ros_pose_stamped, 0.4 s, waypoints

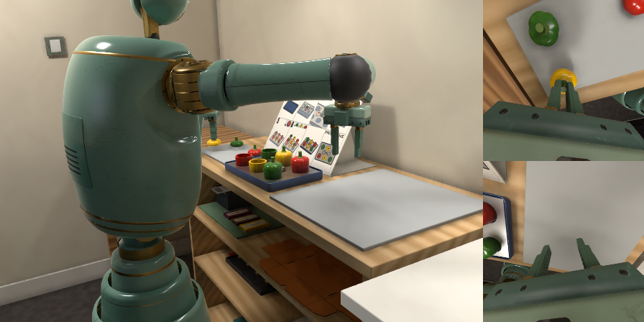R 477 -306 932, -1 0 -100, 34 -94 0, 51. L 483 388 868, 0 0 -100, -65 -76 0, 11. Base. Camera -380 -1092 1244, 53 80 -27, 82 -57 -6
right_pose: {position: {x: 0.4768, y: -0.3059, z: 0.9324}, orientation: {x: -0.985, y: -0.170, z: 0.004, w: 0.001}}
right_gripper: {position: 0.0505}
left_pose: {position: {x: 0.4826, y: 0.3884, z: 0.8679}, orientation: {x: 0.939, y: -0.344, z: -0.002, w: 0.000}}
left_gripper: {position: 0.0107}
base: {forward: 0.0000, left: 0.0000, turn_left: 0.000}

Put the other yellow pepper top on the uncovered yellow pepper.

right_pose: {position: {x: 0.4770, y: -0.3066, z: 0.9321}, orientation: {x: -0.985, y: -0.170, z: 0.004, w: 0.002}}
left_pose: {position: {x: 0.4583, y: 0.2517, z: 0.8992}, orientation: {x: 0.941, y: -0.340, z: -0.003, w: -0.001}}
left_gripper: {position: 0.0078}
base: {forward: 0.0000, left: 0.0001, turn_left: 0.000}
